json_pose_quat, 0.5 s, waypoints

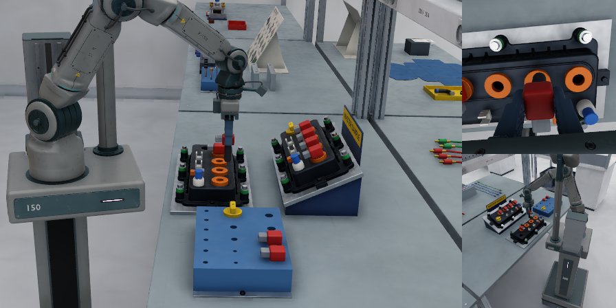R 109 463 168, 0 -1 -100, 97 -25 0, 29. Base. Camera 1747 -28 780, -89 27 -36, 28 96 3
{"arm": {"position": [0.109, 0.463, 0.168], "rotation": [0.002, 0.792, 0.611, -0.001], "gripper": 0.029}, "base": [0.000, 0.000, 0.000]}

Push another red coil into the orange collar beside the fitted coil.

{"arm": {"position": [0.033, 0.460, 0.156], "rotation": [0.001, 0.791, 0.611, -0.002], "gripper": 0.017}}
